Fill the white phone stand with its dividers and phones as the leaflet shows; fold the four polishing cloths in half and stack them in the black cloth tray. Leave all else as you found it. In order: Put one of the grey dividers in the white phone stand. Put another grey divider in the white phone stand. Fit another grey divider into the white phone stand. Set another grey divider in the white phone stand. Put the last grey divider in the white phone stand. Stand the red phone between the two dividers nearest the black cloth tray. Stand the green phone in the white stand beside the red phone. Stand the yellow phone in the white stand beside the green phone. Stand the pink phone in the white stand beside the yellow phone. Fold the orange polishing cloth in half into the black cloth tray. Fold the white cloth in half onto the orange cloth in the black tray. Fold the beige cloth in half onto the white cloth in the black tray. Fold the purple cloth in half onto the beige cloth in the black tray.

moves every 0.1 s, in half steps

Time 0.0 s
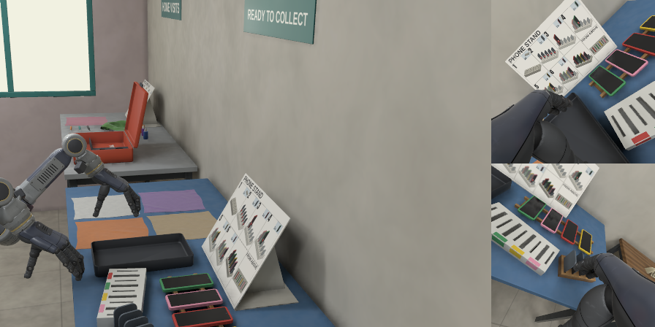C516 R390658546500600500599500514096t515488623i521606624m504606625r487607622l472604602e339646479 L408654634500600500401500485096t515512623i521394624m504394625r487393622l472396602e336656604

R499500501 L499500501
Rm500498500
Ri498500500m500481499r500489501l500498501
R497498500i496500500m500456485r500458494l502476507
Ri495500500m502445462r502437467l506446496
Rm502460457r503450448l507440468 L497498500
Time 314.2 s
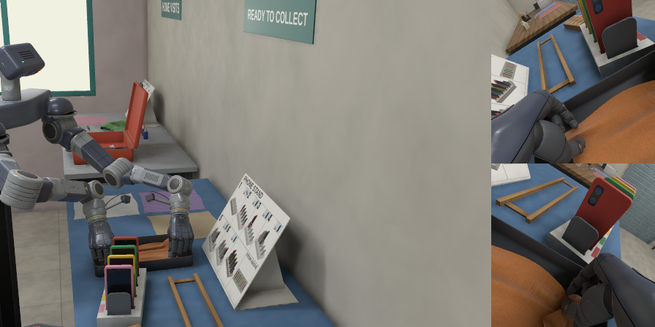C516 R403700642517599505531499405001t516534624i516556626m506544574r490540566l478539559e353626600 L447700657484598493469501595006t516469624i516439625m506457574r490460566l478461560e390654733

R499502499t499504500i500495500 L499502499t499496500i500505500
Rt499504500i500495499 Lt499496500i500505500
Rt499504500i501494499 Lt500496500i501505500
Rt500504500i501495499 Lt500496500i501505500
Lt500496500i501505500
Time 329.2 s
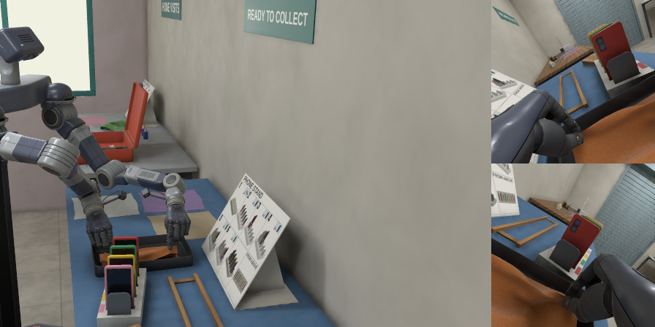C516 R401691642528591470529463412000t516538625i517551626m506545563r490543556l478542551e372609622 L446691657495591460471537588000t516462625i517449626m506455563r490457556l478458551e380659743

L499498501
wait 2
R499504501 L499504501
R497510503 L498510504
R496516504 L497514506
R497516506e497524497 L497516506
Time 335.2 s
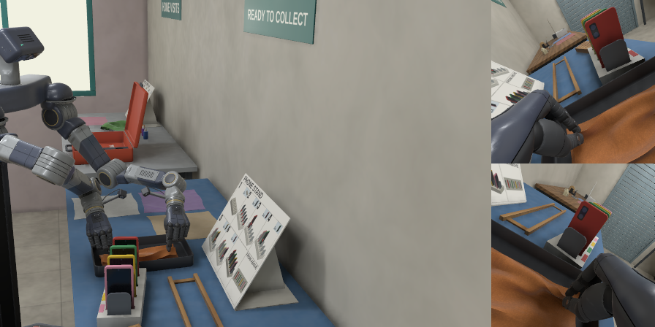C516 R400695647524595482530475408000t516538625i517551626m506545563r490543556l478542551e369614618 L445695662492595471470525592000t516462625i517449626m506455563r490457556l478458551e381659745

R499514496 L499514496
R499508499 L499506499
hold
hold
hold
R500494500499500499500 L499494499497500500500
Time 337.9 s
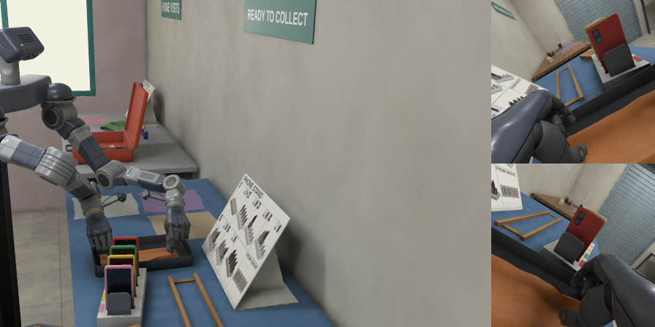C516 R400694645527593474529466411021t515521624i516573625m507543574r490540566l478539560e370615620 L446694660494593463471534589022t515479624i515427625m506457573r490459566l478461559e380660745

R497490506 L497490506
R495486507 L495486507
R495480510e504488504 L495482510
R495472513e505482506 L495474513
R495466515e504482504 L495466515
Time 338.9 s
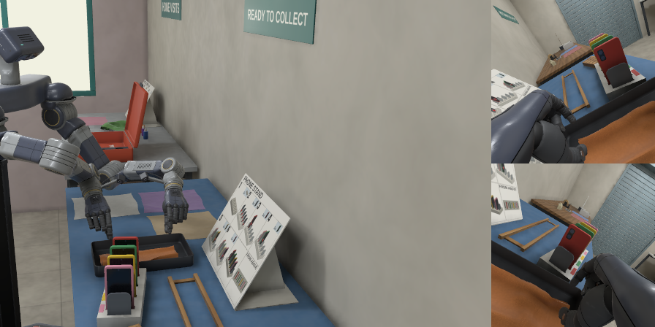C516 R398680652527593474529466411021t515522624i516573625m506543574r490540566l478539560e372608623 L443680667494593463470534589022t515479624i515427625m506457574r490459566l478461559e379662750

R494486514 L494486514
R495492507 L495492507
L497496503
hold
hold
R502506496504500502500t500504500i500497500 L500504494503500500500t500496500i500504500
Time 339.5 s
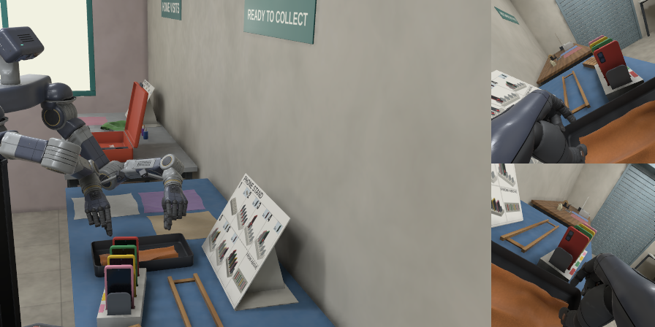C516 R397678654527593474529466411021t515522624i516573625m507543574r490540566l478539560e373608624 L443678669494593463470534589022t515479624i515427625m506457574r490459566l478461559e378662751

R503510489508500503500 L502510487507500502500
R505514482511500503500i500497500 L502516479511500503500i500504500
R508518479513500505500t499500500i499500500 L503518476513500505500t501493499i501507499m500500499r500500499
R507520478515500505500t500507499i500494499m500500499r500500499l500500499 L503518476515500505500t500499500i500502500m500500501r500501500
R507520478515500505500t500501500i500498500m499500500r500500499l501500500 L503520476515500505500t501494499i501507499m500500499r500500499
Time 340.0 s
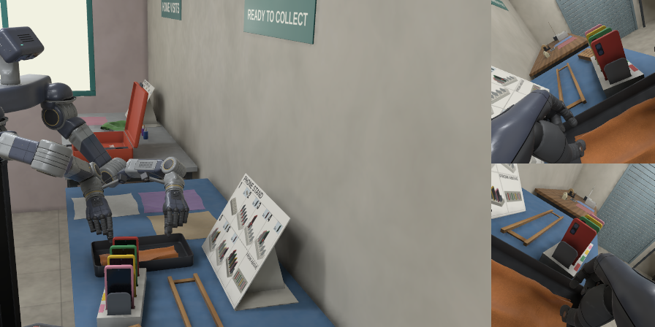C516 R399683650523596484530477407015t515526624i515569625m507543574r490540566l478539560e368608616 L444683664490596473470523593012t515472624i516434625m506457574r490460566l478461559e382657746

R508518479514500503500t501505499i501495499l500500499 L504520475514500503500t499502501i499498501m500500501r500500501
R508520479514500503500t501512497i501489497m500500497r500500497l501501498e476494471 L505520476514500503500
R507522480513500505500t500501500i499500500m500500501r500500501l500501500 L502522482513500502500
R505524485508500503500t500494502i499504502l500500501 L501526486510500502500t500502500i500499500
R500528492506500500500t499491502i499507502r500500502 L500530492
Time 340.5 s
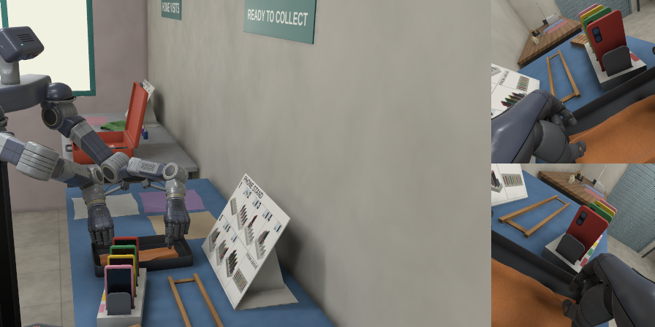C516 R402689645519598495531489405008t515531624i515565625m506543574r490540566l479539559e362608608 L445689659487598485469510595014t515474625i515432626m506457574r490460566l478461559e386650739

R499530496503500500500 L502530496
R500532497e494532497 L500530497500500500500
R500530497t500499500e490542495 L500528497
R499524499 L499524499
R499516499503500500500 L499518499503500500500
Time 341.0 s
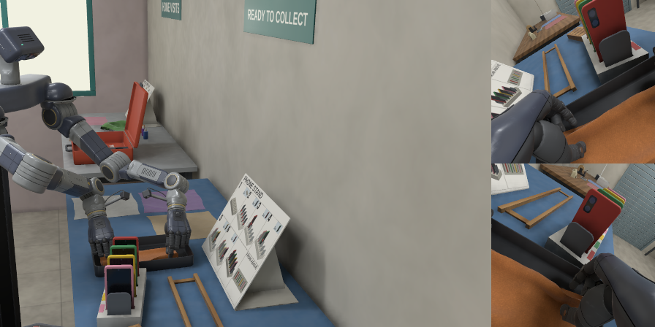C516 R402698643519598497531491405014t515526624i515568625m506543575r490540566l478539560e360616607 L445697657486598486469509595015t515474624i515432626m506457575r490460566l478461559e386649737

L497510500
R499502501500500500500
R499500501
hold
Rt500504500i500497500 Lt500495500i500505500
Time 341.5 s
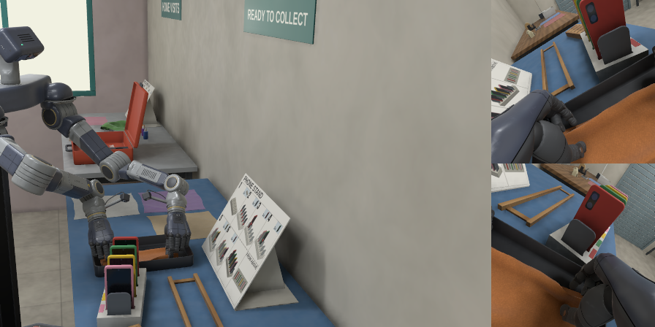C516 R402699643519598498531492405014t515526624i515568625m506543575r490540566l478539560e359617607 L445699657486598487469508595015t515474624i515433626m506457575r490460566l478461559e386649736

Rt500505500i500496500 L499500501t500494500i500506500
R499500501t500505500i500496500 Li500506500
R499502501t500504500i500496500 L499500501t500495500i500506500
Rt500504500i500496500 L499502501t500496500i501506500
Rt500504500i500495500 Lt500495500i501506500
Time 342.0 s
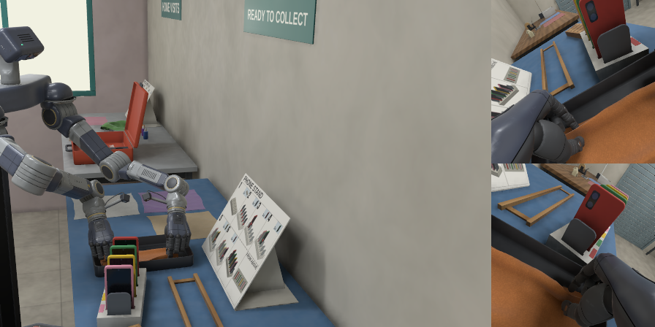C516 R402699643519598498531492405004t515533624i516562625m506543575r490540566l478539560e359617607 L445699657486598487469508595002t515466625i516442626m506457575r490460566l478461559e386649736

Rt500504500i500495500 Lt500495500i501506500
Rt500504500i501495500 Lt500495500i501506500
Rt500504500i501495500 Lt500495500i501507499
Rt500505500i501495500 Lt500495500i501507498
Ri500495500 Lt500493499
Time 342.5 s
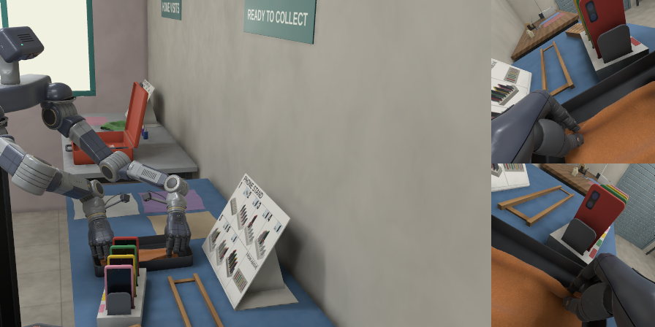C516 R402699643519598498531492405000t515539625i517555626m506543575r490540566l478539560e359617607 L445699657486598487469508595000t515462626i517447626m506457575r490460566l478461559e386649736

Rt499505500i500495499 Li500503499
Rt500507499i501493498 Lt501483494i502516494m500500498r500500498l501500499
Ri501493498 Lt503471487i505529486m500500497r500500497l501500497
Rt501509497i502491497m500500499 Lt505463480i508537478m500500497
Rt502522491i504477491m500500497r500500497l501500498 Lm500500497r500500497l501500497
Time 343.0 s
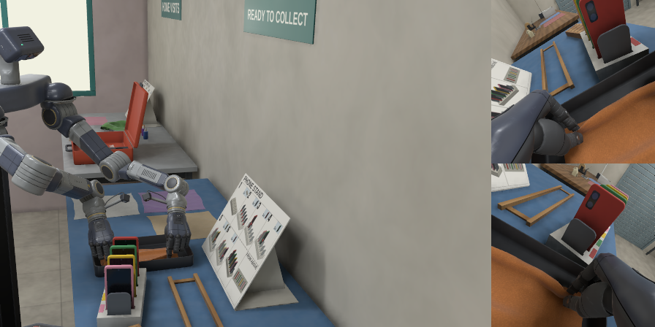C516 R402699643519598498531492405000t515540625i517554626m506543574r490540566l478539560e359617607 L445699657486598487469508595000t515460625i516447626m506457571r491460564l479461557e386649736

R499498501499500499500t504534483i507466482 L497496503497500500500m500500497r500500497
R497496503494500497500t504538480i507463479m500500497r500500497l501500497 L498492504493500498500m500500497l500500498
R497492506489500497500m500500497r500500497 L497488506489500497500m500500497r499500497l500500498
R497488508486500497500m501500497r500500497l501500497 L495484507485500495500m500500497l500500498
R497484508483500494500m501500497r500500497 L495484510483500494500m500500497r500499497l500499498
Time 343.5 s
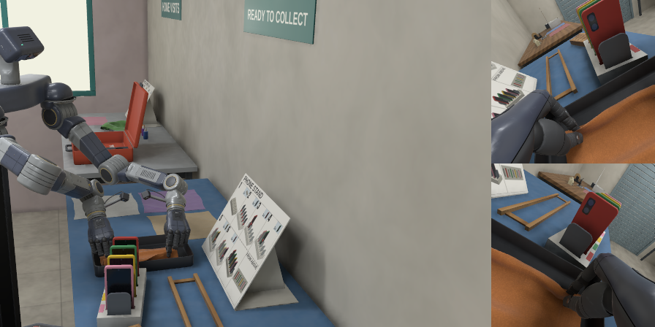C516 R402697644522597489530483406000t515539625i516553626m506543569r490540561l479539555e362618610 L445697658489597478470518594000t515461625i516447626m506457567r490460559l479461553e384653739

R497484508480500493500m500500497r500500497l500500498 L497484511482500495500m500500497l500499498
R497488508480500493500m500500497r500501497l500500498 L495486507480500493500r500499498
R497490506480500493500m500500497l500501498 L497490506480500493500m500499498l500499499
R497492506482500495500m500500497r500501498l500501498e521502529 L496492504480500493500r499499499
R497492503482500495500m500501498 L498492504480500493500m500499499l500499499
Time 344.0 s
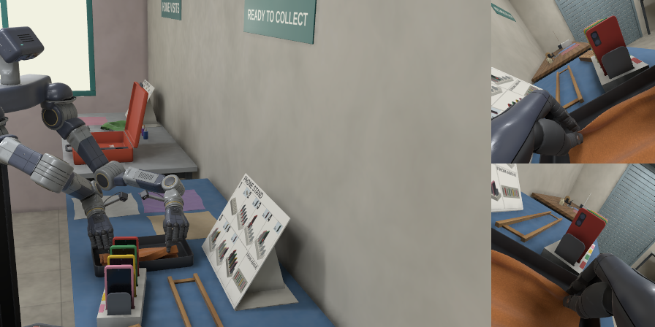C516 R401694645527593474529466410000t515539625i516553626m507543565r490541558l479540552e368619618 L445694659494593463471534589000t515461625i517448626m506456563r490459557l478459551e379660744

R499494501480500493500r499501499l500501499 L498494504482500495500r500499499
R500496503480500493500m500501499 L499494501482500495500r500499499
R499496501483500494500m500501499r500501499l500501499 L497496500483500494500
R499496501487500495500r500502499 L499496501486500494500
R499498501489500497500 L499498501490500498500
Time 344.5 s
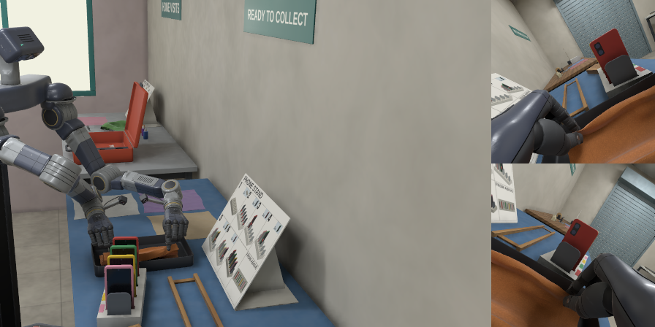C516 R402693644532585459527450418000t515539625i516553626m507545563r490543556l478541551e371622625 L445692659499585448473550582000t515461625i517448626m506455563r490458556l478458551e375664745

hold
hold
hold
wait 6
L499500501499500499500
hold
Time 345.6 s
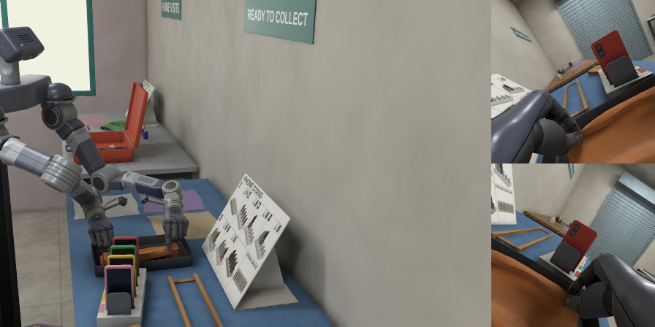C516 R402693644532584457527449419000t515539625i516553626m507545563r490543556l478541551e372622626 L445692659499585447473551582000t515461625i517448626m506455563r490458556l478458551e374665745

hold
L497498500
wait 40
R499500499 L499502499
R500504494 L500504494
R500508492 L500506492
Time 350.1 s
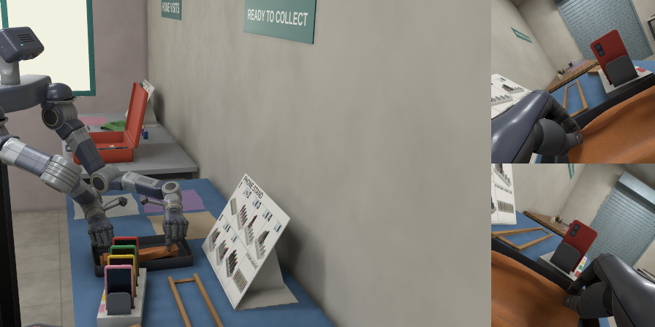C516 R402693644532584457527449419000t515539625i516553626m507545563r490543556l478541551e372622625 L445693658499584446473552581000t515461625i517448626m506455563r490458556l478458551e375664745

R500510492 L500508492
R499510496503500500500 L500510497501500501500
R499512501 L499512501503500500500
R498510504e503502506 L497510503
R498508504 L497508503
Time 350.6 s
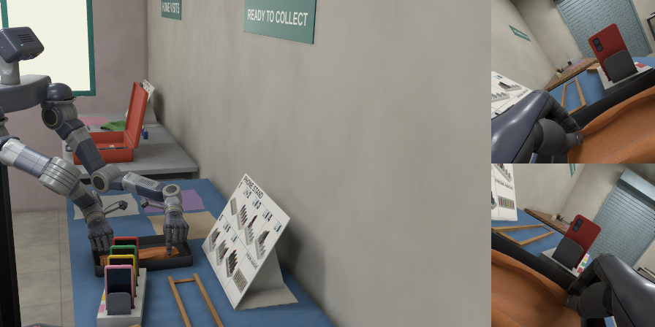C516 R402696643532585458527450418000t515539625i516553626m507545563r490543556l478541551e371623625 L445696657499585447473550582000t515461625i517448626m506455563r490458556l478458551e375664744

R499504501500500500500 L497504503501500501500
hold
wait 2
Rt504534483i507467482m500500501r500500501l500500501 Lt505466483i507532482l500500501
Rt502517492i503485493m500499505r500499502l500500503 Lt503483492i503515493m500501504r500501502l501501503
Rt500497498i499507500m500499508r500499505l501498507 Lt501503498i500494499m500500506r500502507l501502507
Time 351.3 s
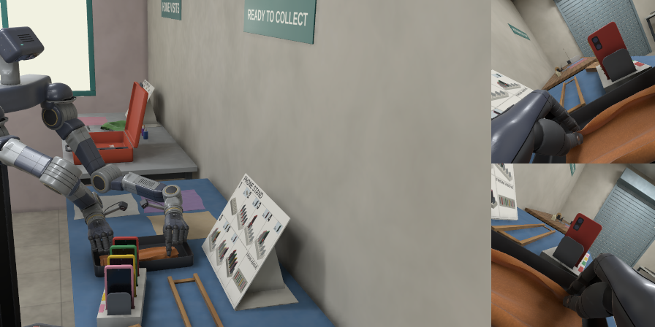C516 R402697643532585458527450418000t515539625i517553626m507545564r490543557l478541552e371624626 L445696657499585448473550582000t515462625i518448626m506456564r490458557l478459552e375663744

Rt500489499i498512499m500501507r500498505l500498504 Lt500510499i498487499m500502508r500502509l500502504
Rt499487500i497513499m500500506l500499502 Lt499512500i496485500m500501507r500501506
Rt499490501m500500502r500500502l500500502 Lt499509501m500500502r500501503l500500502
Rt500497500i500503500m500500502r500500502 Lt500503500i499497500m500500502r500500502
Rm500499501r500500502 Lm500499502r500500501
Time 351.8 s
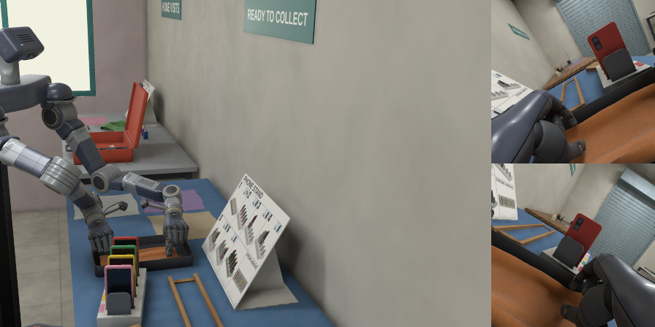C516 R402697643532585458527450418013t515527624i515566625m507544573r490541563l478540558e371624626 L445696657499585448473550582012t515472624i515434625m506457572r490460566l478461558e375663744

R497498503r500500502l501500502 Li500501500m500500502l501500502
Ri500499500m500499501r500500502 L498498504
R497496506 L497496506
R497492508r500499501 L495492507
R495488510r500499501 L497488508
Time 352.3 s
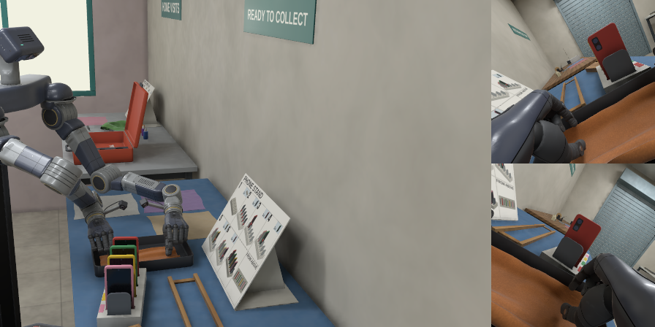C516 R402696644532585458527450418011t515528624i515565625m507543574r490541565l479539560e371624626 L445696658499585448473550582012t515472624i515434625m507457574r490460566l479461559e375664745

R495484510 L497484511
R495482513e507488507 L495482513
R494480514e512476513 L494480514
R494484514e512478516 L492482515e496506517
R495488513e509484513 L494488514
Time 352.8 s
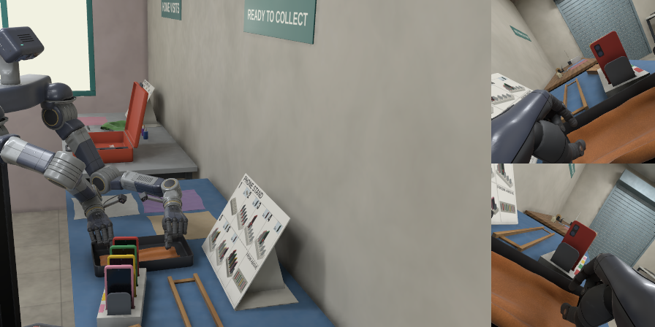C516 R401692647532585459527450418011t515528624i515565625m507543574r490540566l479539560e374620629 L444691661499585448473550582012t515472624i515434625m507457574r490460566l479461559e374666748

R495494510e507490510 L495494510
Re504494507 L497496503
hold
hold
hold
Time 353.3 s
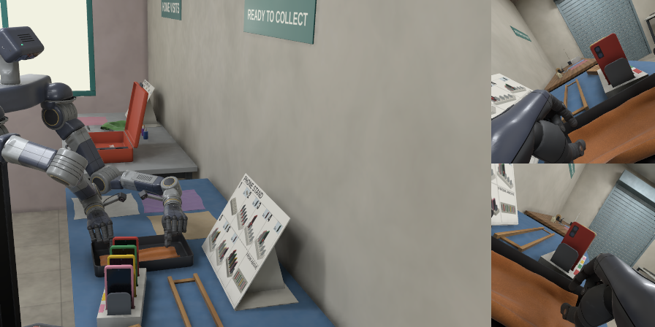C516 R400691648532585458527450418011t515528624i515565625m507543574r490540566l479539560e375618630 L444690663499585448473550582012t515472624i515434625m507457574r490460566l479461559e373666749

R501500499508500503500t500491500i500509500 L496500498507500502500t500509500i500492500
R503502497515500505500 L496502496515500505500
R503502497520500507500 L495502494520500507500
R503502497522500507500 L495504494521500505500
R504502499521500505500 L495504494521500505500
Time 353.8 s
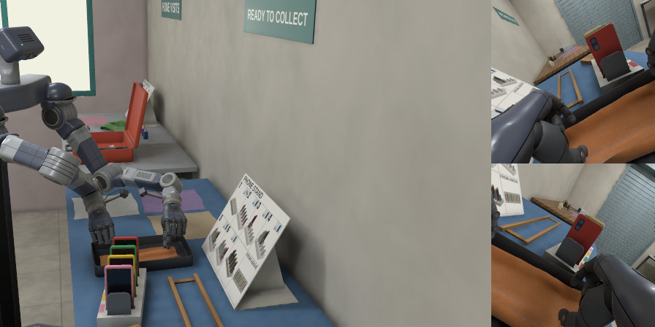C516 R401692648527592473529465411024t515519624i515574625m507543574r490540566l479539560e372616623 L443692662495592462471535589024t515481624i515426625m506457574r490460566l479461559e376663747

R503504497520500507500 L495502494521500508500
R503504497521500508500e482486468 L496504496521500508500
R503504497520500507500 L496504496521500505500
R503506500517500504500 L494508497517500504500
R501512501511500503500 L496512498511500503500
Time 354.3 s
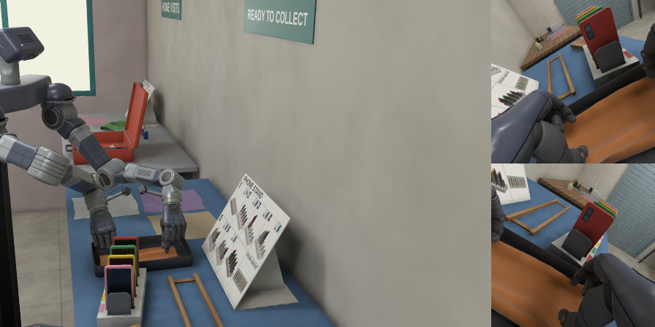C516 R403694648522597489530483406024t515519624i515574625m507543574r490540566l479539560e367613615 L442694661489597479469517594025t515481624i515426625m506457574r490460566l479461559e381658744

R498518504507500502500 L497518503
R498520507 L497518506
R495512513 L494512514
R492504521e511504515 L492504521
R490502525 L490502525
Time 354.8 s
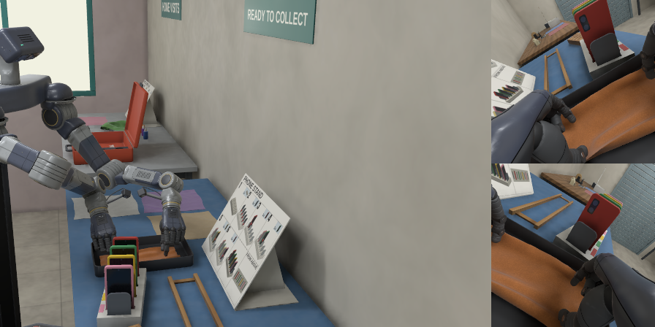C516 R402697652521597491531485406024t515519624i515574625m507543574r490540566l479539560e367616616 L440697664488597480469516594025t515481624i515426625m506457574r490460566l479461559e380659745

R490502525 L490502525
R492502524 L492502524
R490500522 L492500524
R490500522 L489502524
R490500522 L490500522
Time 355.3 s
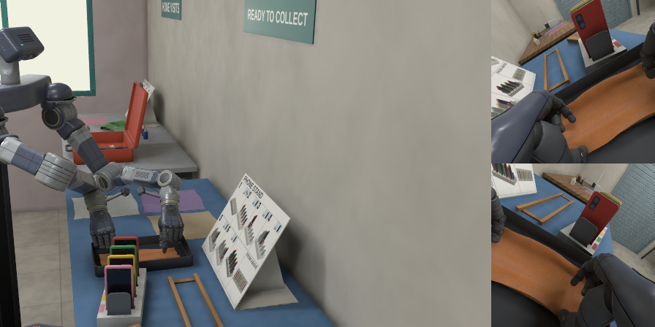C516 R399698658521597491531485406024t515519624i515574625m507543574r490540566l479539560e370619621 L438698671489597480469516594025t515481624i515426625m506457574r490460566l479461559e377663750

R493494520 L492492518
R495486515 L495484515
R497480506e504484502 L497480508
R500476500 L497478500
R499476499 L499474496
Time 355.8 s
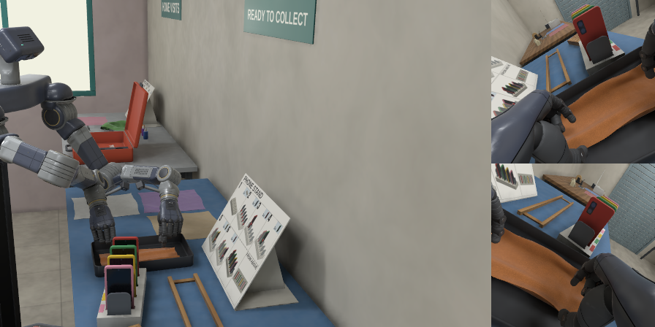C516 R399693660521597491531485406024t515519624i515574625m507543574r490540566l479539560e371617622 L438693673488597480469516594025t515481624i515426625m506457574r490460566l479461559e376664751

R500476497 L499474496
R499476496 L500474497
R499476496 L500476497
R499478499 L500478497
R500480500 L499480499
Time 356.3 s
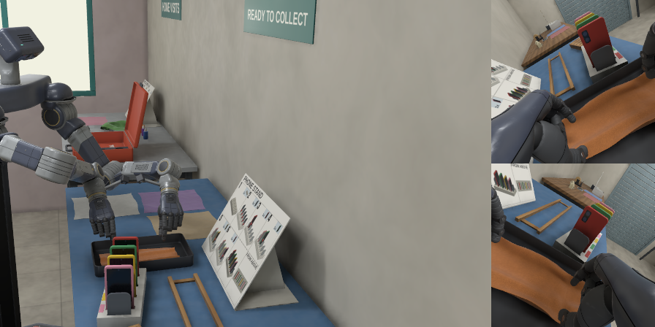C516 R399687659521597491531485406024t515519624i515574625m507543574r490540566l479539560e370614620 L438687672488597480469516594025t515481624i515426625m506457574r490460566l479461559e378662751

R500488500 L499488499
hold
hold
hold
R497494500e501490501 L499494501
R497482500e503476503 L499480501e503480503
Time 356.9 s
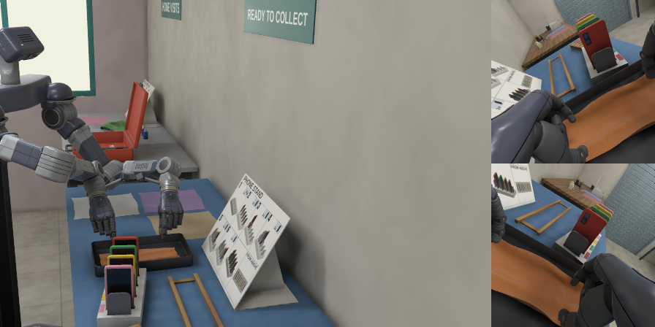C516 R399686659521597491531485406024t515519624i515574625m507543574r490540566l479539560e370613620 L438686672488597480469516594025t515481624i515426625m506457574r490460566l479461559e379662750

R499466501e501464501 L499466501e503466503
R499460501e500460500 L497460500e501460501
R497466500e500466500 L496466501e500464500
R497480500e500480500 L499480501e500478500
L499494501
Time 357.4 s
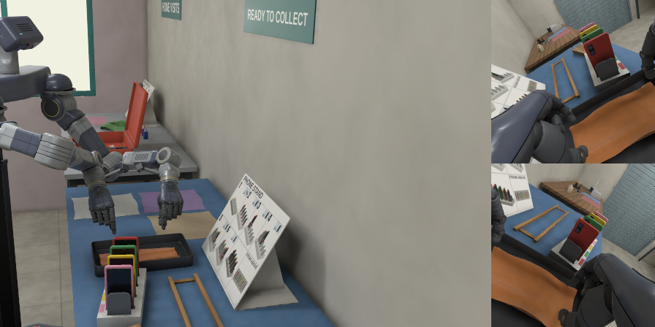C516 R399677659521597491531485406024t515519624i515574625m507543574r490540566l479539560e370604620 L438677672488597480469516594025t515481624i515426625m506457574r490460566l479461559e379653751

hold
hold
hold
R497500506500498500500t500501500 L497496508500498500500t500499500i500501500
R495500510500496500500t500505500i500496500m500500499r500500499l500500499 L495496515503496500500t500494500i500505500m500500499r500500499l500500499
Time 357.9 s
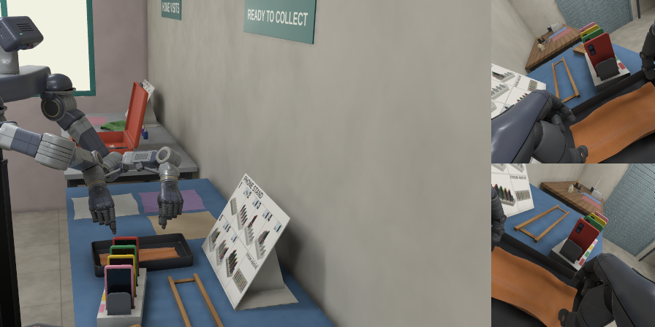C516 R399677660521597491532485406024t515520624i515574625m507543574r490540566l479539560e370604620 L438677673488597480468515594024t515480624i515427625m506457574r490460566l479461559e379654751

R492498515501494501500t500501500i500499500m499500500r499500500l500499500 L495496524503494500500t500500501i499500500m499500500r500499500l500501500
R491496519503494500500t500504500i500496500r500500499 L496496531501494501500t500501500i500499500
R492496524503492500500t500498500i500501500r500500501 L493496539501492501500t500502500i500498500m500500501l500500501
R490496528504490502500 L489494545503490500500
R489494532504488502500 L489494553504488502500
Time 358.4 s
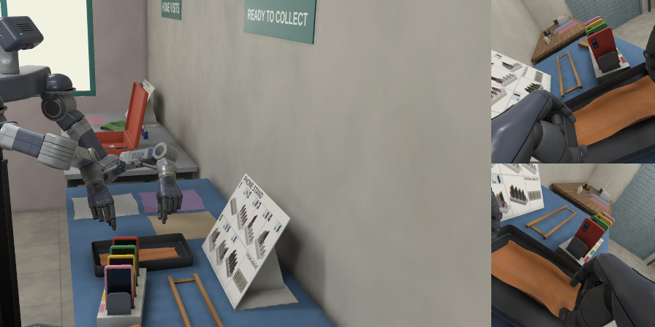C516 R397677665521598495538487408021t515521624i516573625m506543574r490540566l479539560e371604622 L436676681489598481462513591023t515480624i515427625m506457574r490459566l479461560e375657756

R487494536504486502500 L487494560504486502500r500501500
R487496539504482502500e509494516 L486496567504482502500
R488496541503480503500e511490517 L484496571506480503500
R493496539503480503500e509494519 L484496574506480503500
R494496541503478500500e509492516 L481498574503480503500
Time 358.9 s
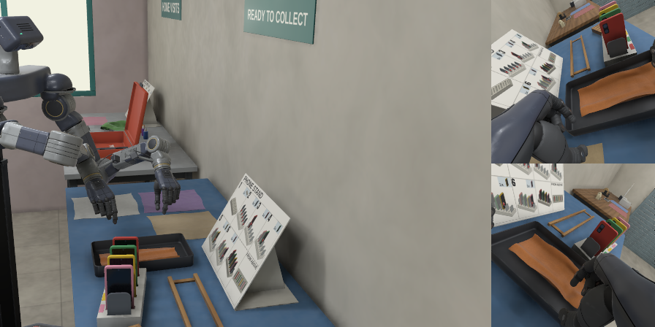C516 R395676677519598502555492417023t515520624i516573625m506543574r490540566l479539560e374603626 L432675702491598483445509583023t515480624i515427625m506457574r490460566l479461560e366664763

R495498539503476500500 L480498573501478501500
R498498540501476501500 L480498573503478500500
R500498538501476501500 L478498574503476503500
R501498540503476500500 L478500574503476503500
R501500540503476500500 L477500573501476501500
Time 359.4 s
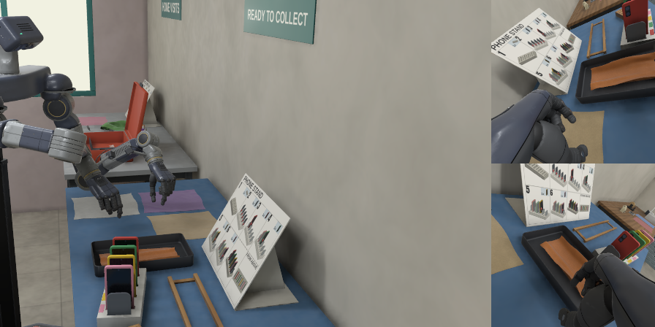C516 R395675688517598508572493431023t515520624i516573625m506543574r490540566l479539560e376602631 L427675723493598483427507568023t515480624i515427625m506457574r490460566l479461560e353669766

R501502540501476501500e508488517 L474500572501476501500
R502502541501476501500 L473502571501476501500
R502502544501476501500 L470504571503476503500
R504502545501476501500 L470504571503476503500
R504504545501474501500 L468504569501476501500
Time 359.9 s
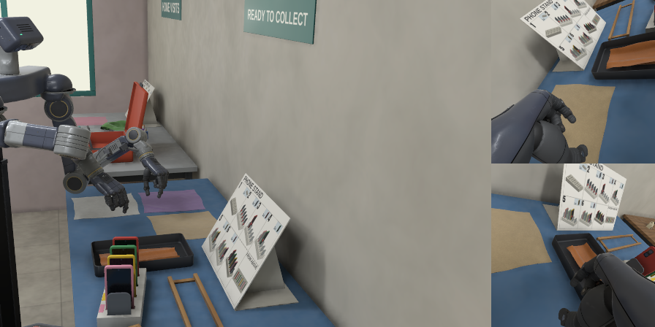C516 R396676700513598512586495450023t515520624i516573625m506543574r490540566l479539560e377601636 L419676743496598482413505549023t515480624i515427625m506457574r490460566l479461560e340673766

R504506545501474501500e506492522 L467506568501476501500
R503506548500476500500 L466506566501476501500e455500487
R503506551500476500500 L464506568501476501500
R503508551501476501500 L464506568501476501500
R503508551501474501500 L463508566501476501500
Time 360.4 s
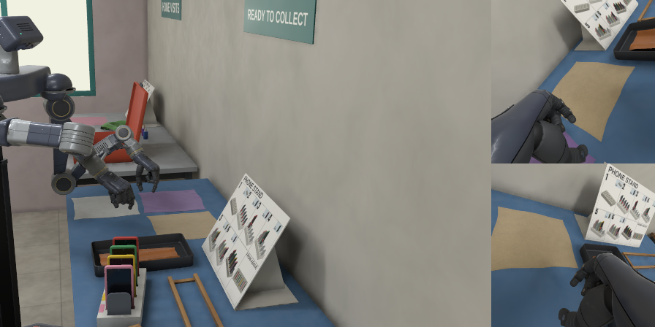C516 R397678714508599515596497472023t515520624i516573625m506543574r490540566l479539560e379600643 L410678761499598482404504528023t515480624i515427625m506457574r490460566l479461560e328673762

R503506554503474500500 L462510565501476501500
R503508557503476500500e504504529 L460510566501474501500
R503510560501476501500e506500530 L460510566501474501500
R503512560500474500500e504506534 L460512566501476501500
R501512561500476500500e504504534 L460512563500476503500
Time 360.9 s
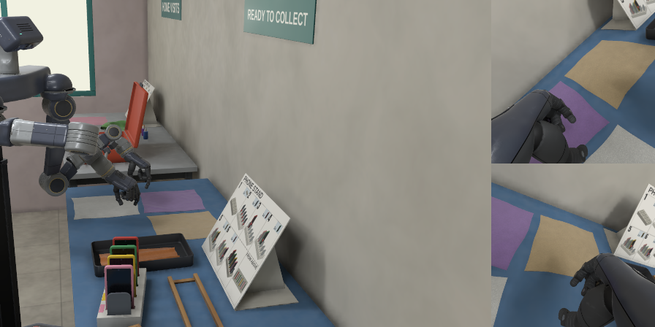C516 R398681731503598517600498496023t515520624i516573625m506543574r490540566l479539560e381602651 L400681780502598483400503504023t515480624i515427625m506457574r490460566l479461560e321673756

R501512564501476501500 L460512563500476503500
R501514564501476501500 L460516563501478501500
R500516565500478500500e499514544 L462518562500478500500
R497518565500480500500e498514551 L462518562500480500500
R496520561501482499500e496514547 L466520558500482500500
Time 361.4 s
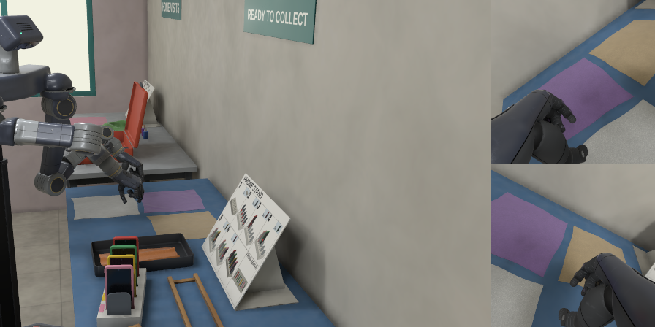C516 R398686749498599517599499516023t515520624i516573625m506543574r490540566l479539560e381605662 L390686797505598483401502483023t515480624i515427625m506457574r490460566l479461560e319672751

R495518556501486499500e495514542 L469520552501484501500
R495516551500488500500e494514538 L472516544501488501500
R495514542500488500500e494510532 L476514539501490499500
R497512535501490499500 L480512532501490499500
R496510528501494499500 L483510526500492500500
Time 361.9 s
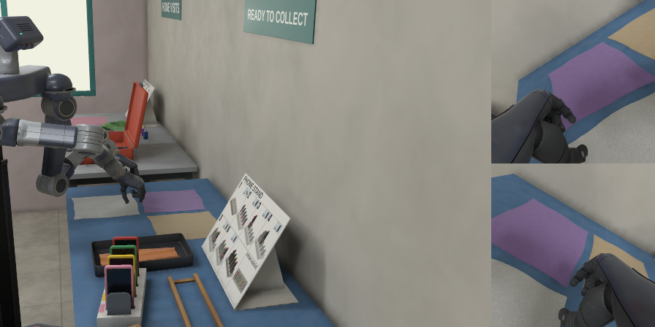C516 R397691761497598517596498527023t515520624i516573625m506543574r490540566l479539560e379608673 L383690808507598484404502473023t515480624i515427625m506457574r490460566l479461560e321673751

R496508522500494500500 L488508519500494500500
R498506515500496500500 L491506514
L494502505501498501500
hold
L499498499500500500500
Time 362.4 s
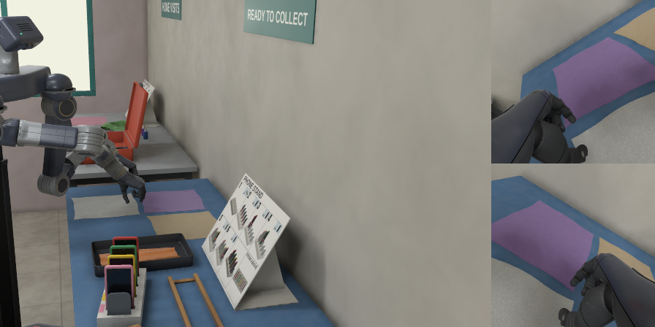C516 R397692764496598517596499529023t515520624i516573625m506543574r490540566l479539560e378610676 L382691811507599484405502470023t515480624i515427625m506457574r490460566l479461560e322673751

hold
R497498500
hold
L497500497
R499500499 L499500496
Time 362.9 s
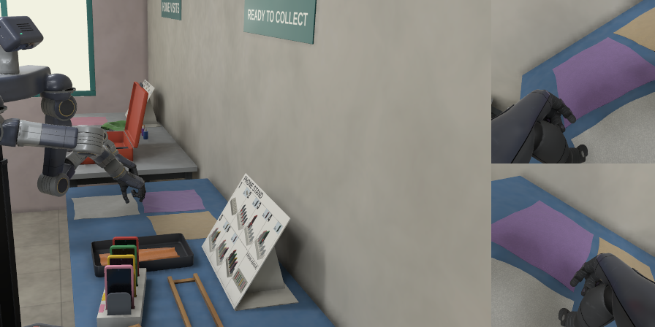C516 R397692764496598517596499529023t515520624i516573625m506543574r490540566l479539560e378610676 L382692811507598484405502470023t515480624i515427625m506457574r490460566l479461560e322673751

hold
hold
hold
R499506499 L497506500
R499514499 L496514501
R497518500 L494518503
